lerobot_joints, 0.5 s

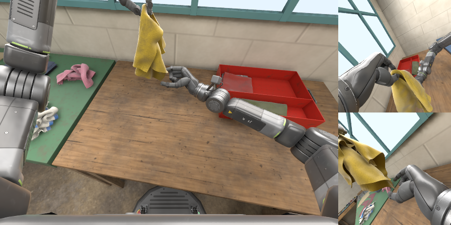R joints 51 39 -68 100 -114 -4 -110, 515 21 1003, -1 100 -8, 98 2 21, 23, tips 15 21 124, 15 74 126, 6 43 74, -10 40 66, -21 39 59. L joints 82 24 -32 75 108 -85 -25, 511 59 1226, -7 -52 -85, -19 85 -50, 0, tips 16 -39 123, 17 -53 124, 7 -45 63, -10 -43 56, -22 -41 51. Torso joints 289. Base. Head 0 52. Camera 89 0 1369, 58 0 -82, 0 -100 0
{"right_j1.pos": 51.0, "right_j2.pos": 38.7, "right_j3.pos": -67.7, "right_j4.pos": 99.7, "right_j5.pos": -113.8, "right_j6.pos": -4.5, "right_j7.pos": -110.3, "right_grip.pos": 23, "right_thumb_x.pos": 14.8, "right_thumb_y.pos": 21.1, "right_thumb_z.pos": 124.1, "right_index_x.pos": 14.9, "right_index_y.pos": 73.9, "right_index_z.pos": 125.9, "right_middle_x.pos": 6.1, "right_middle_y.pos": 43.5, "right_middle_z.pos": 74.4, "right_ring_x.pos": -9.9, "right_ring_y.pos": 40.0, "right_ring_z.pos": 66.0, "right_little_x.pos": -21.1, "right_little_y.pos": 39.0, "right_little_z.pos": 59.4, "left_j1.pos": 81.7, "left_j2.pos": 24.4, "left_j3.pos": -32.1, "left_j4.pos": 75.0, "left_j5.pos": 107.7, "left_j6.pos": -84.7, "left_j7.pos": -25.1, "left_grip.pos": 0, "left_thumb_x.pos": 16.2, "left_thumb_y.pos": -39.0, "left_thumb_z.pos": 122.8, "left_index_x.pos": 16.7, "left_index_y.pos": -53.2, "left_index_z.pos": 123.8, "left_middle_x.pos": 6.7, "left_middle_y.pos": -45.3, "left_middle_z.pos": 62.6, "left_ring_x.pos": -10.4, "left_ring_y.pos": -42.8, "left_ring_z.pos": 55.9, "left_little_x.pos": -22.0, "left_little_y.pos": -41.5, "left_little_z.pos": 50.8, "t1.pos": 288.9, "forward.pos": 0.0, "left.pos": 0.0, "turn_left.pos": 0.0, "pan.pos": 0.1, "tilt.pos": 52.0}

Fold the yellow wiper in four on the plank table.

{"right_j1.pos": 47.7, "right_j2.pos": 35.5, "right_j3.pos": -62.7, "right_j4.pos": 99.5, "right_j5.pos": -114.3, "right_j6.pos": -0.5, "right_j7.pos": -112.9, "right_grip.pos": 19, "right_thumb_x.pos": 15.2, "right_thumb_y.pos": 23.1, "right_thumb_z.pos": 124.3, "right_index_x.pos": 15.4, "right_index_y.pos": 70.5, "right_index_z.pos": 126.0, "right_middle_x.pos": 6.1, "right_middle_y.pos": 43.4, "right_middle_z.pos": 74.5, "right_ring_x.pos": -9.8, "right_ring_y.pos": 39.6, "right_ring_z.pos": 65.9, "right_little_x.pos": -21.2, "right_little_y.pos": 39.0, "right_little_z.pos": 60.3, "left_j1.pos": 81.7, "left_j2.pos": 24.4, "left_j3.pos": -32.1, "left_j4.pos": 75.0, "left_j5.pos": 107.7, "left_j6.pos": -84.7, "left_j7.pos": -25.1, "left_grip.pos": 0, "left_thumb_x.pos": 16.8, "left_thumb_y.pos": -55.8, "left_thumb_z.pos": 115.9, "left_index_x.pos": 19.6, "left_index_y.pos": -37.4, "left_index_z.pos": 116.6, "left_middle_x.pos": 6.7, "left_middle_y.pos": -45.4, "left_middle_z.pos": 62.7, "left_ring_x.pos": -10.6, "left_ring_y.pos": -42.9, "left_ring_z.pos": 55.8, "left_little_x.pos": -21.6, "left_little_y.pos": -41.4, "left_little_z.pos": 50.9, "t1.pos": 288.9, "forward.pos": 0.0, "left.pos": 0.1, "turn_left.pos": 0.0, "pan.pos": 0.0, "tilt.pos": 52.0}
